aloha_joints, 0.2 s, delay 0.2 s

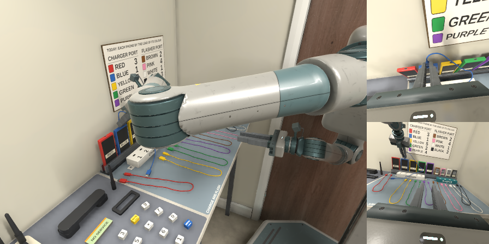R joints -4 5 -77 123 -73 -67 -123, 370 133 114, 96 28 -9, 28 -96 1, 26. L joints 80 64 -90 105 -141 65 75, 728 480 180, 68 25 -69, 35 -94 -1, 11. Torso joints 728. Base. Camera 7 814 569, 64 -61 -46, -69 -72 -1
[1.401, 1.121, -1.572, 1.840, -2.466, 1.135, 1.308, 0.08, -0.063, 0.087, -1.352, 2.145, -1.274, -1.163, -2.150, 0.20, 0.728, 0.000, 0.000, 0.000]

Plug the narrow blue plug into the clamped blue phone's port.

[1.391, 1.116, -1.576, 1.823, -2.457, 1.119, 1.294, 0.00, -0.061, 0.085, -1.350, 2.144, -1.269, -1.163, -2.153, 0.20, 0.727, 0.000, 0.000, 0.000]
